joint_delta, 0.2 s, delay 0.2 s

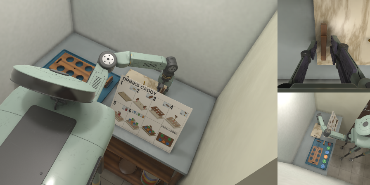R joints -6 109 104 77 68 82 123, 744 -314 63, 0 0 -100, 17 99 0, 32. Torso joints 618. Base. Camera -225 -311 1219, 61 9 -79, 30 -94 13

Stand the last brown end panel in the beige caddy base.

R426513415537508567510500 T501 B500500500
